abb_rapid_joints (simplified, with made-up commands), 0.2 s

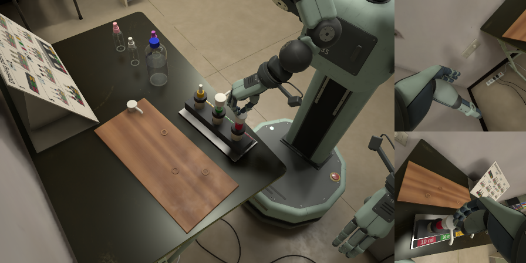R joints 146 -4 59 123 70 -19 63, 403 -76 171, -2 0 -100, 74 -68 -1, 0, tips 14 37 101, 19 48 103, 5 48 103, -8 34 54. L joints 151 55 43 119 60 1 -31, 486 282 215, 0 0 -100, -100 0 0, 81, tips 13 10 103, 18 -89 104, 3 -89 105, -11 -90 102. Torso joints 630. Base. Camera 845 209 827, -39 -40 -83, -73 69 1
T_ROB_R: MoveAbsJ [145.9,-4.0,58.6,122.9,69.7,-18.9,63.1], v10, fine, tool0;
T_ROB_R: g_MoveTo 0.0;
T_ROB_R: Set_thumb [13.5,37.4,100.7];
T_ROB_R: Set_index [18.7,47.7,103.4];
T_ROB_R: Set_middle [4.8,48.0,102.9];
T_ROB_R: Set_ring [-8.3,33.7,53.9];
T_ROB_L: MoveAbsJ [151.1,55.0,43.0,119.3,60.1,0.7,-31.5], v10, fine, tool0;
T_ROB_L: g_MoveTo 80.6;
T_ROB_L: Set_thumb [12.6,10.3,103.3];
T_ROB_L: Set_index [17.7,-89.0,104.3];
T_ROB_L: Set_middle [3.4,-89.5,105.3];
T_ROB_L: Set_ring [-10.6,-90.1,102.1];
Set_torso [630.3];
Set_base [0.0,0.0,0.0];

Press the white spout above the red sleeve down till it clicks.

T_ROB_R: g_MoveTo 2.0;
T_ROB_R: Set_thumb [13.8,38.0,100.4];
T_ROB_R: Set_index [18.9,46.7,103.4];
T_ROB_R: Set_middle [4.9,46.3,102.9];
T_ROB_R: Set_ring [-8.3,33.8,53.7];
Set_base [-0.1,0.2,0.0];
